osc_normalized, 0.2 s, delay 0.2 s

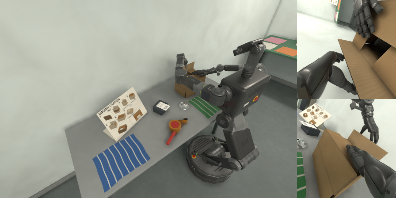R 487 -164 945, 24 36 -90, 62 66 42, 30, tips 56 104 75, 27 144 97, 5 154 102, -17 144 98, -40 123 85. L 674 -50 1065, 57 0 -82, 0 100 0, 96, tips 15 13 123, 21 -106 124, 4 -106 125, -12 -107 121, -28 -104 102. Base. Camera -389 914 1876, 67 -33 -67, -50 -86 -8

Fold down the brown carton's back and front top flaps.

[0.002, -0.003, -0.026, 0.000, 0.000, 0.000, 0.40, 0.000, 0.000, 0.000, 0.003, 0.009, -0.003, 0.000, 0.000, 0.000, 0.000, 0.000, 0.000, 0.000, 0.000, 0.000, -0.027, 0.007, -0.008, 0.000, 0.000, 0.000, -1.00, 0.000, 0.000, 0.000, 0.000, 0.000, 0.000, 0.000, 0.000, 0.000, 0.000, 0.000, 0.000, 0.000, 0.000, 0.000, 0.000, 0.000, 0.000]
